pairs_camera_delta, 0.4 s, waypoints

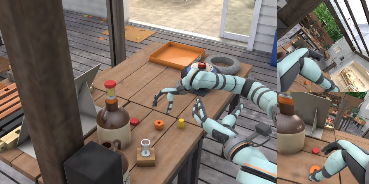R 99 68 1325, -34 92 20, -67 -38 63, 66, tips 13 0 105, 18 78 106, 3 78 105. L 195 30 740, 30 -65 70, 94 8 -33, 81, tips 13 10 103, 18 -89 104, 3 -89 105. Base. Camera 898, -2 -84 -54

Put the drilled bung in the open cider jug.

R: position x=+3 y=+45 z=+29 rotation rx=+0.3 ry=-0.2 rz=-0.5 grip=-14 thumb thumb_x=+0 thumb_y=+12 thumb_z=+0 index index_x=+0 index_y=-6 index_z=+0 middle middle_x=+0 middle_y=-5 middle_z=+0 | L: position x=+0 y=+0 z=+0 rotation rx=+0.1 ry=-0.1 rz=+0.1 | base forward=+0 left=+0 turn_left=+0.0
